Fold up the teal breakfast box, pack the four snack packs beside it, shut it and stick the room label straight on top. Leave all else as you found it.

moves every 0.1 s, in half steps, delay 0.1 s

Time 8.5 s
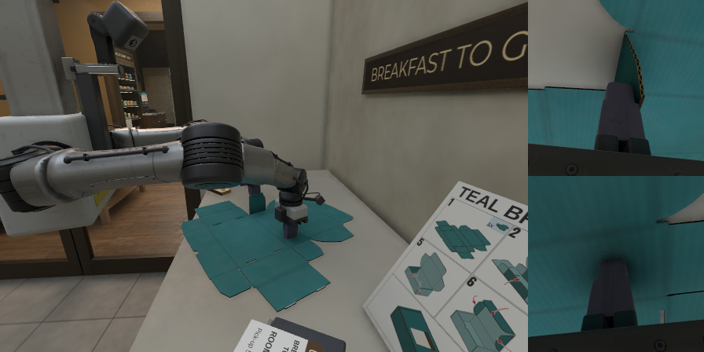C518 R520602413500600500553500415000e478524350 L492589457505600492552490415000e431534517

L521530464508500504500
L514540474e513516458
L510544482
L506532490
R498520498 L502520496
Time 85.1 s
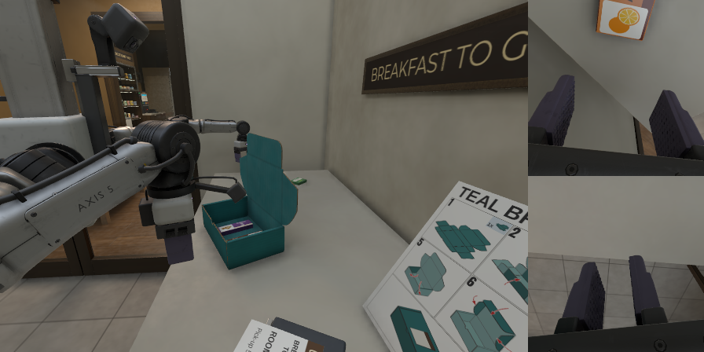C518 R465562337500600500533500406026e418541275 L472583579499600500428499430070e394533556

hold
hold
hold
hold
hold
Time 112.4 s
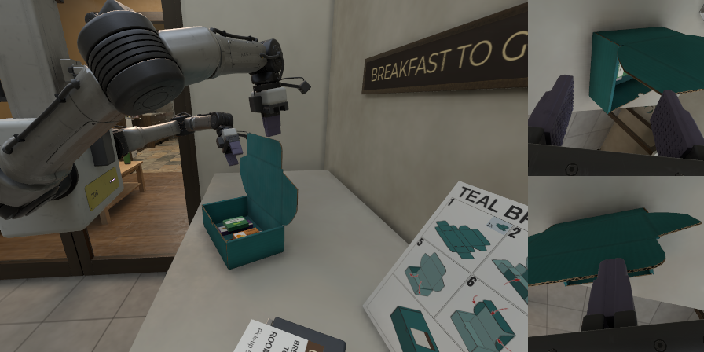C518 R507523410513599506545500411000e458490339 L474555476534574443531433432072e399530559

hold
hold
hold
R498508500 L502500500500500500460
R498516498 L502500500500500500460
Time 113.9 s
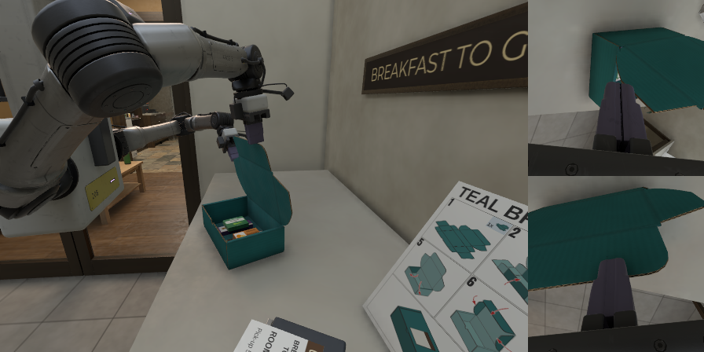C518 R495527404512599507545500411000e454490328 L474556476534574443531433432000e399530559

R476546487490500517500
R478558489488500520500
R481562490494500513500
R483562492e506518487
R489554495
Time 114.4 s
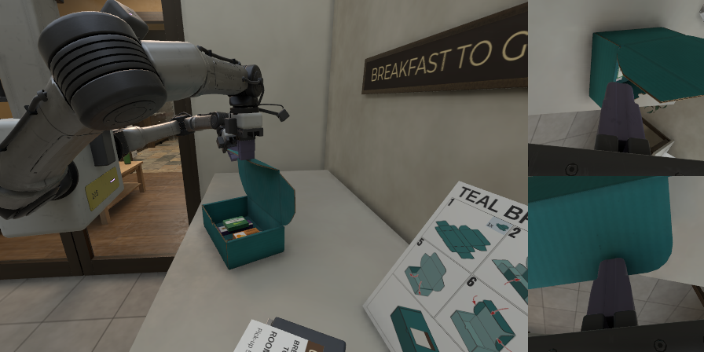C518 R489538401500600500545500411000e456493327 L474555476534574443531433432000e399530559

R498542498
R504534502
R506530503
R504520502
R502504502
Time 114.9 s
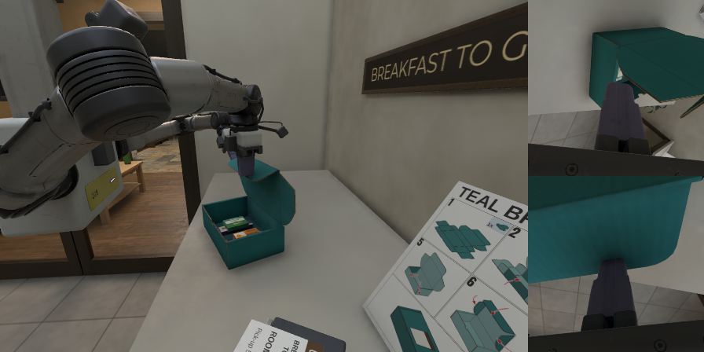C518 R489548401500600500545500411000e457497325 L474555476534574443531433432000e399530559

R506462503
R513424505e488468516
R527416503502500502500 L503500494
R538428495508500503500 L506500487
R545458472519500508500 L508500485
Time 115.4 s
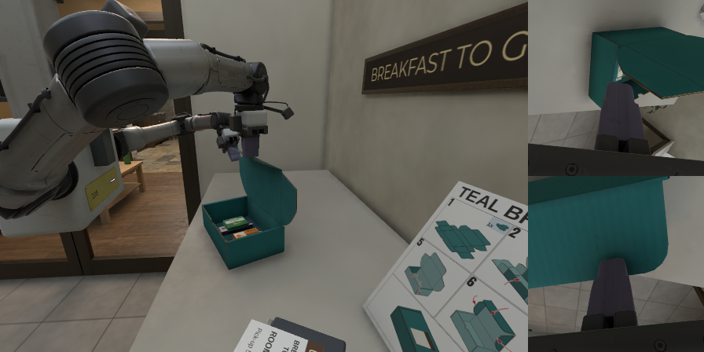C518 R493534401499600502545502411000e456493328 L474555475534574443531433432000e400530558

R546486448528498513500 L508500485e513494492
R547504438530498514500 L506500485e509492495
R547508440532500512500 L504500485e509494495
R550520450532500512500 L506500487e513496492
R551532457532500514500 L506500487
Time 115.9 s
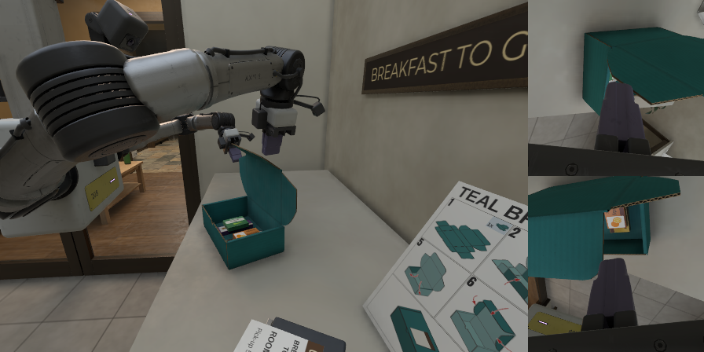C518 R506531388488595528544530416000e456502318 L476555471534574443531433432000e403529556

R550544468532500514500 L506500487
R549552472532500512500 L506500487
R549554474532498512500 L503500492
R547556476530498512500e517550508
R533568488521500509500e515548506 L500500500
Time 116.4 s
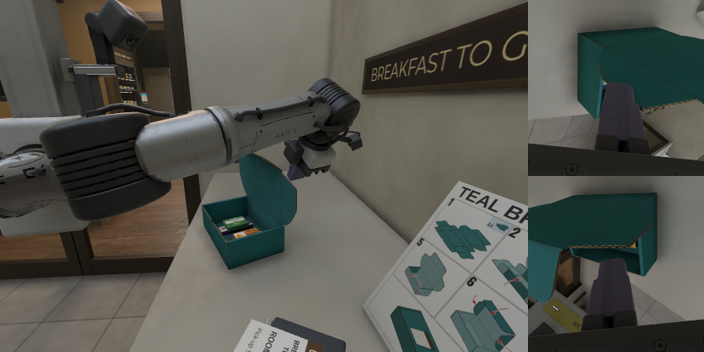C518 R519544379476580554539559430000e459517314 L477555468534574443531433432000e406528555

R516574502513500506500e510546503
R505550505506500503500e504528500
Re498504498
hold
hold
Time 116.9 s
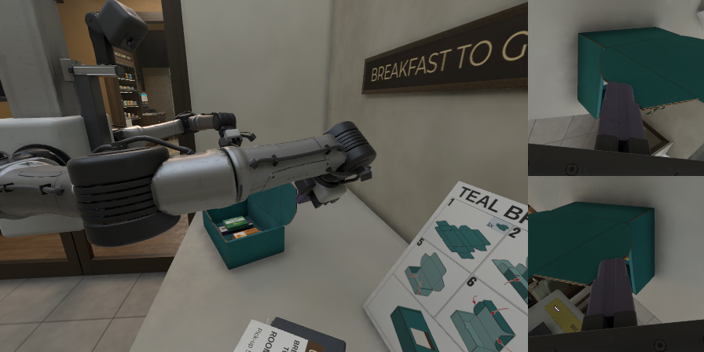C518 R523556379473574561537567435000e462525315 L477555468534574443531433432000e406528555

hold
hold
hold
R502498500
hold
hold
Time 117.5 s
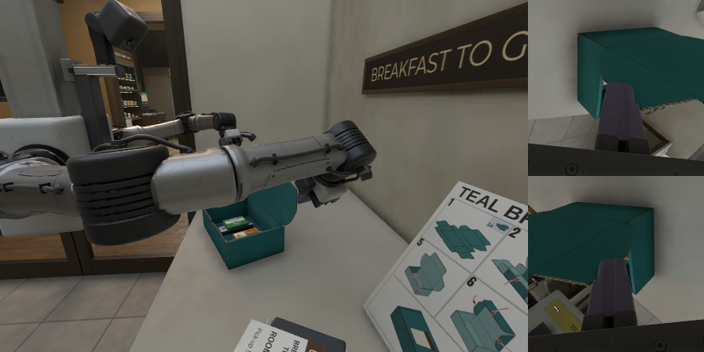C518 R523555379473574561537567435000e462525315 L477555468534574443531433432000e406528555

hold
R495500513 L505500491
R491500521 L510500483
R490500517 L506500483
R491500505 L499500488
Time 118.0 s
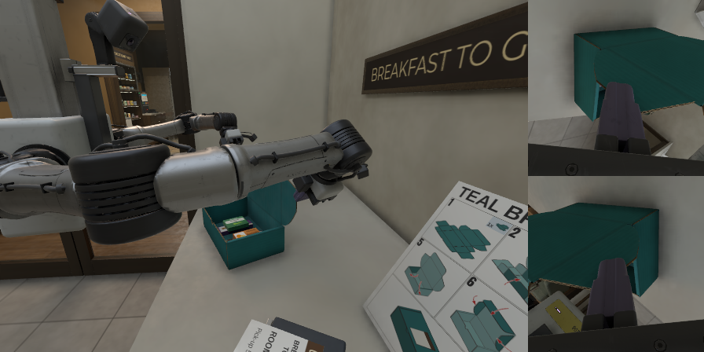C518 R522555382473574561537567435000e462525316 L479555466534574443531433432000e408528553

R484502500502500498500 L488500487
R477502497 L484502482500500498500
R471502495503498496500 L479502478502500496500
R465504494503498496500 L475504477501500494500
R459506495503500496500 L470506471501500494500
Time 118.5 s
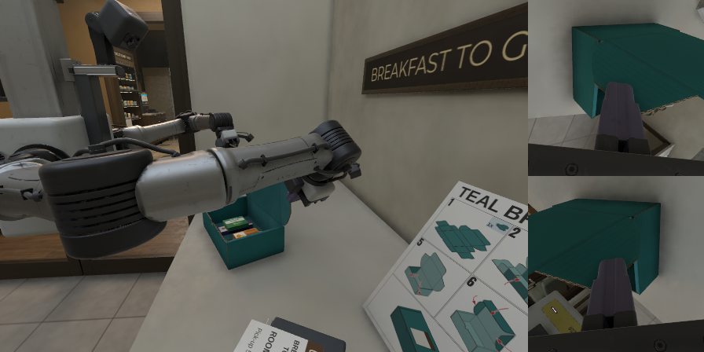C518 R517555380475574562539566436000e459525311 L475556463536575444530434431000e408527553

R453508496503500496500 L467506464503500494500e505486495
R446508503503500496500 L468508456e516484486
R443510509502500496500 L473510447502500496500
R444510521502498498500 L483510442501500496500
R448508533502498498500e484496482 L495508440
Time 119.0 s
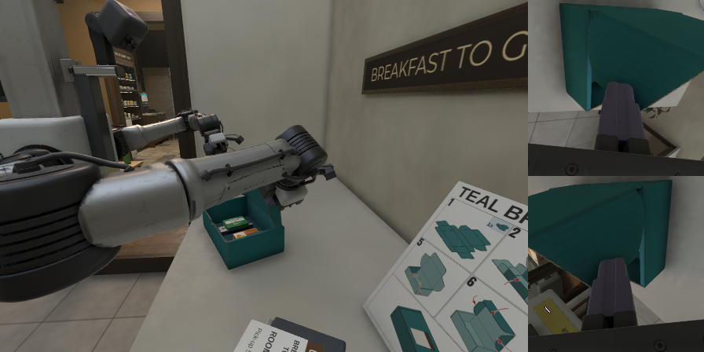C518 R504557380479574564542566438000e451527300 L467557452540574445526434430000e411525551

R457504544500500500500e496490497 L509504442
R469500542 L516500452
R495498511498500504500 L505498491498502502500
R523496473498500504500 L490496535497500504500
R545496454499500506500 L488496566497500506500
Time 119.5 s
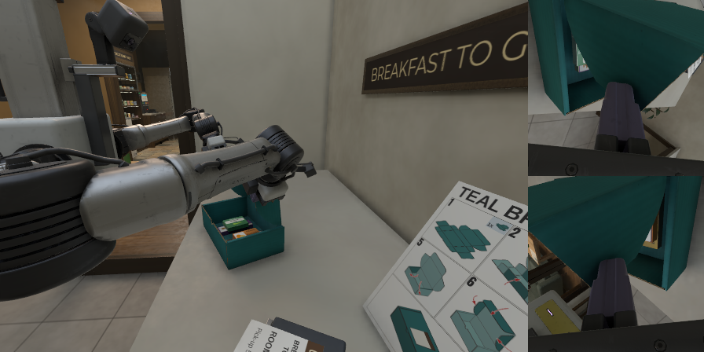C518 R497557386478574563541566437000e450526299 L468557443539574445526434430000e420523543

R559494457497500508500 L497494575497500508500
R566492480495500509500 L522492564497500508500
R563490508497498506500e539488556 L546490545497502506500e487504510
R549494542498494502500 L564492514498506504500e522504485
R534496564498490500500 L571496489500510502500e544502468
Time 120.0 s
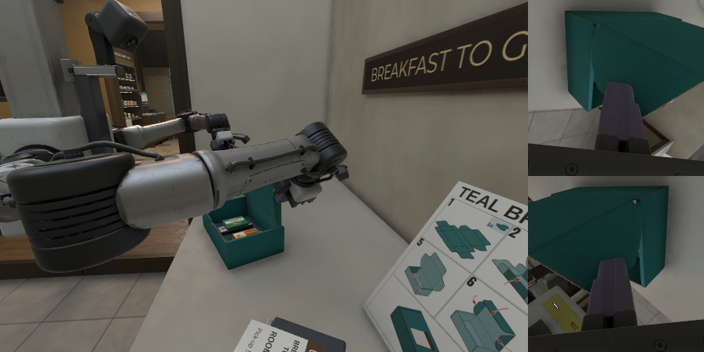C518 R513555381472574562538567436000e456525306 L473556459534574442530433432000e410526552

R516500546 L546500484500508500500
R504500516 L515500494
R498500500
hold
hold
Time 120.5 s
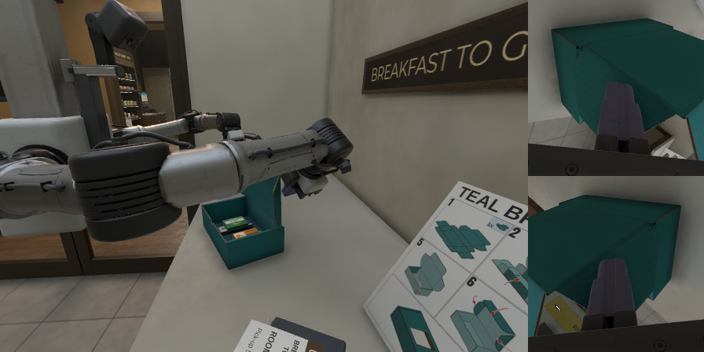C518 R515555389470574560540567437000e462524316 L481555456531574441527433431000e416527547

L502500502
R502500498
R502500498 L500502500
hold
hold
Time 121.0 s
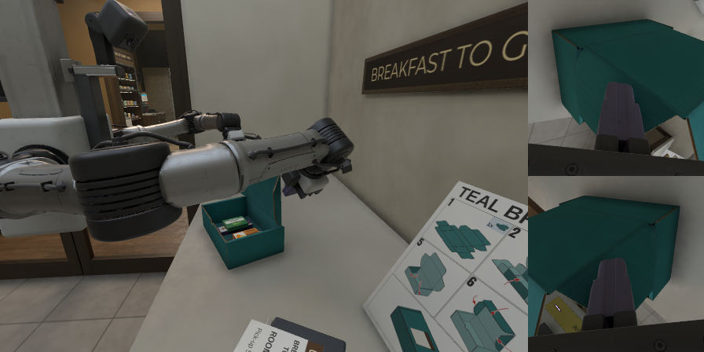C518 R516555389470574560540567437000e462524316 L481555457531574441527433431000e416527548

hold
R489502511500498500500 L502500486
R480502521 L503502473500498500500
R478502519 L500502470
R479500511 L497500474
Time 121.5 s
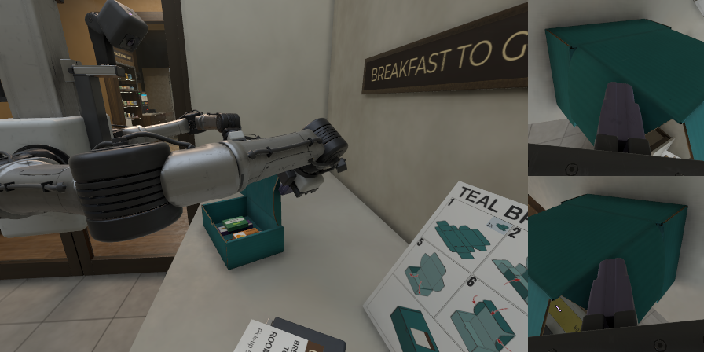C518 R513555392469574559541567437000e462524316 L482556453531575441528434431000e418526546

R481500512 L499500476
R484500514 L501500478
R489500511 L502500486500500498500
R493500507502500498500 L501500490
R488502503505500493500 L497502488503500494500
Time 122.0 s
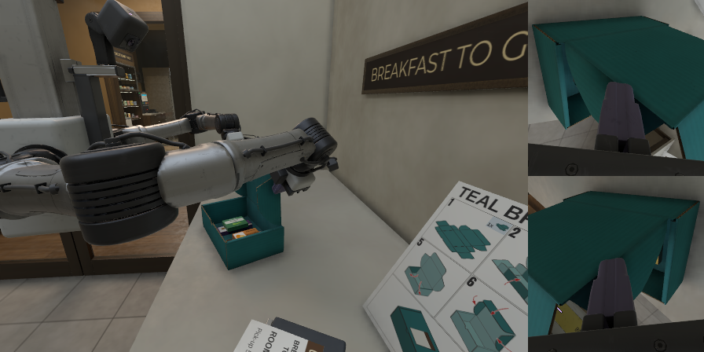C518 R510555394470575559541566437000e461524315 L482556448532575441528434431000e421526543

R482504502507500489500 L492502485506500487500
R473506497508498485500 L483506480506500483500
R465510494508498485500 L473508475506502485500
R454516489507498489500 L462516470506502487500
R448524484505498493500e466508454 L456524467505502489500e509494489
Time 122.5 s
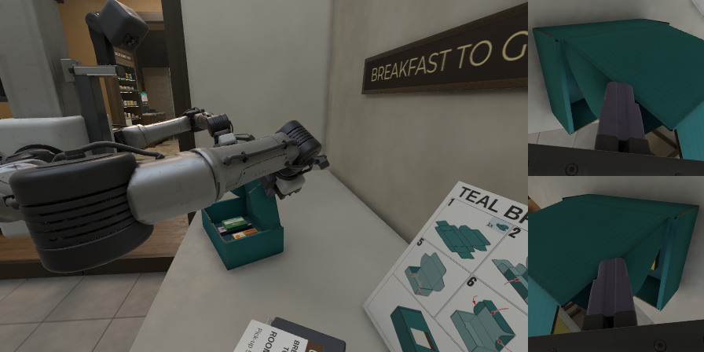C518 R505556392480574564549564441000e456526306 L477557446540574446520435426000e420523543

R446534484505498493500 L453532465503500494500e511500491
R446540484505498493500 L455540465501500494500e515512490
R450548488505498495500 L460548467503502494500
R454552489505498493500 L464552470503502494500
R461556495503498494500 L473556473503502494500
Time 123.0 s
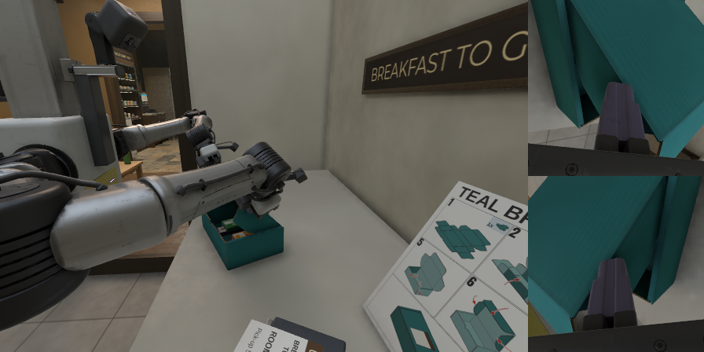C518 R493565385485572567554563444000e446529294 L464565439547573450515437424000e422524542

R471554493503498496500 L477554481503502494500
R492536481 L479536507
R510516467502500500500 L477516529
R515504472 L485504528
hold
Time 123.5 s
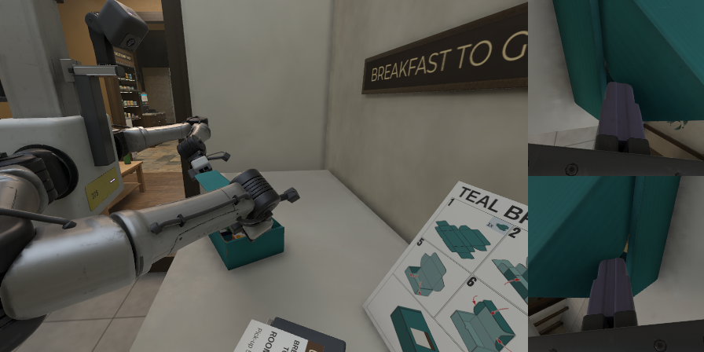C518 R490574379488571569557562446000e440535288 L458574441549572451512438423000e422532543

R502500498 L500500502
hold
hold
hold
R498502500 L498500500
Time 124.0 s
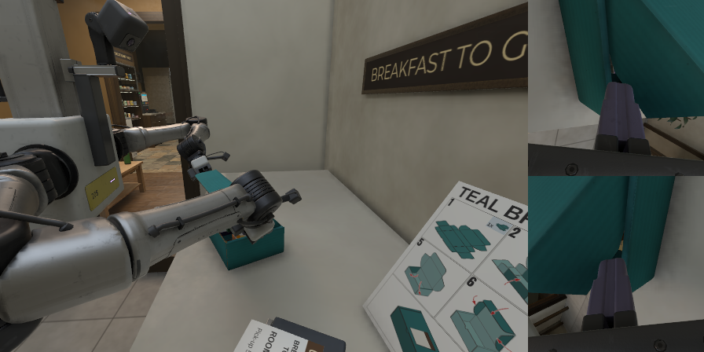C518 R490574378488571569557562446000e440535288 L457574442549572450512438423000e420532545

L498500498
hold
hold
hold
R495480493495488493500 L516488516504514500500e485472508
R490462485488476483500 L532474530508530499500e470446518
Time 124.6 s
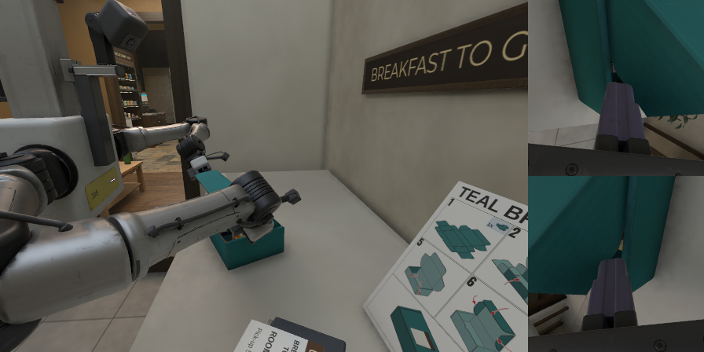C518 R490574378488571569557562446000e440535288 L457574441549572450512438423000e420532544

R492452485487474479500e498472500 L539464536510534499500e471446514
R492454485488474481500e496472498 L538462532510534499500
R490452485486472482500 L537458522510534499500
R488452487486472482500 L536458514510534499500
R489452491487474479500 L534466500510536501500
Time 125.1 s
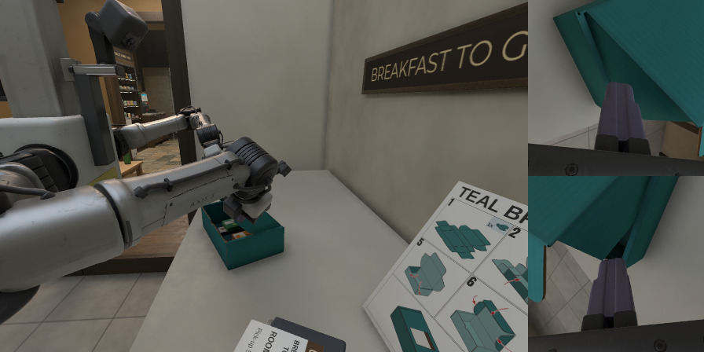C518 R488562374485581557578545456000e439529288 L467565449534576444488445417000e415520547

R489454495487474479500 L532476484510536501500
R488454497488472481500 L530488464510536499500
R486460502488472481500 L528498452510534499500
R485470512488474481500 L528502446510534499500
R482480520486474482500 L528502446510534499500
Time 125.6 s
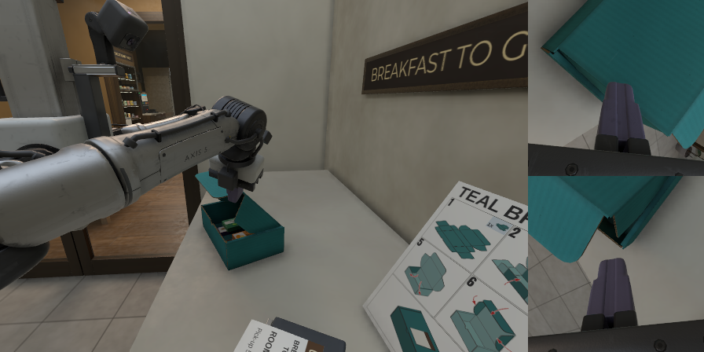C518 R484550373489590543593524474000e440523289 L475559443515581444460453421000e425520538

R478490531487474479500e515474522 L530504446510534499500
R477498541487474479500 L530502446510534499500e548500430
R477502543488474481500 L527502444510534499500e545498426
R477502545488472481500 L528502446510534499500e543500422
R477502545488472481500 L528504448510534499500
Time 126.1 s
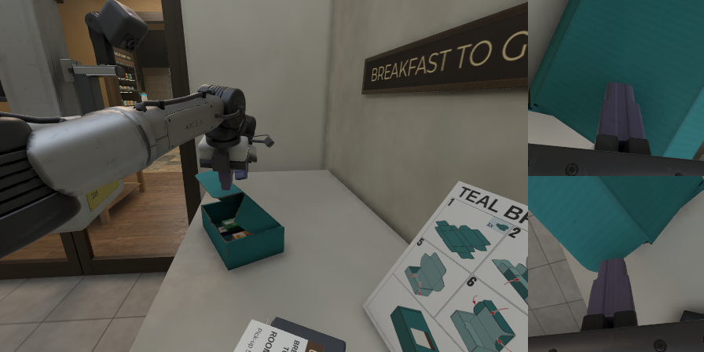C518 R479547382497596529600504496000e445517296 L483560428498586449436460434000e438521519

R475502545487474479500 L528506448510534499500
R475502543487474479500 L526514450510532499500
R477502543488474481500 L523520455508530499500
R477502545488472481500 L515516472506520499500
R477506545488472481500
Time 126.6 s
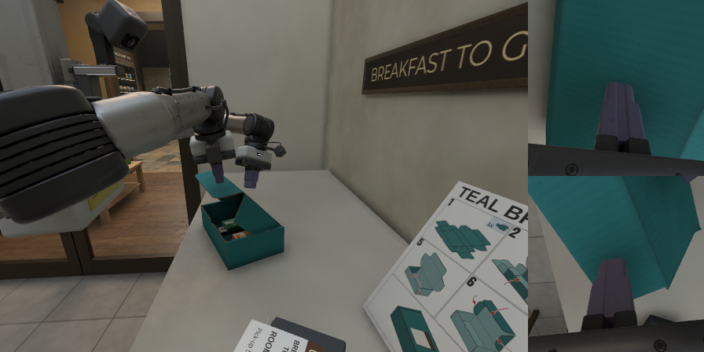C518 R472548394509598518597487522000e452511306 L490563415483590460418465455000e448524497

R479514543488474481500
R480520537490476481500
R489514522493484489500
hold
hold
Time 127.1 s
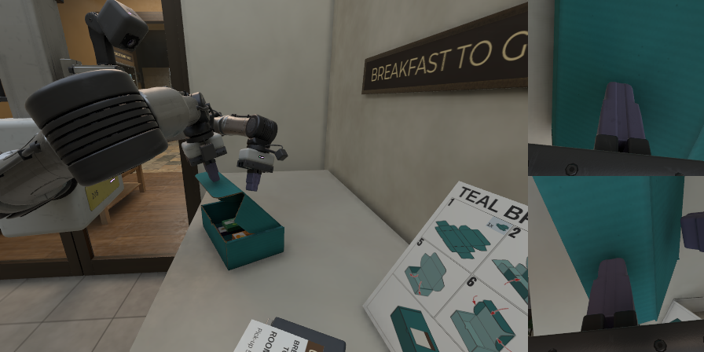C518 R467551404522597511586476545000e458507317 L491564414483591462417466457000e448525495

hold
R500510502e500498500 L498516502
R498522502 L498530502
R481534492 L496526498
R468544484 L496514497
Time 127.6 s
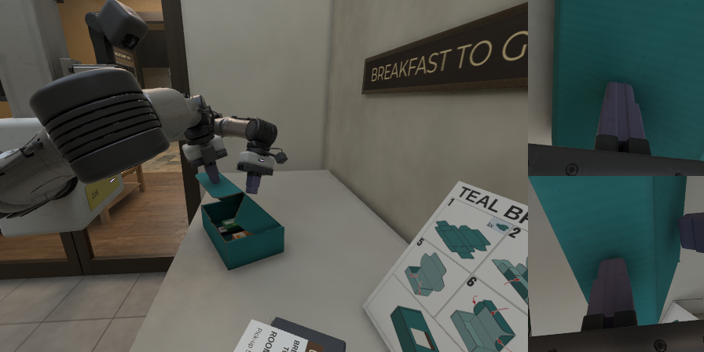C518 R467553404521597511586476545000e458508317 L491567414483591462417466457000e448526496

R478546489 L494508497
R496544498 L494508497
R509542505 L494508499
R513540506 L494508499
R513534506 L494508497
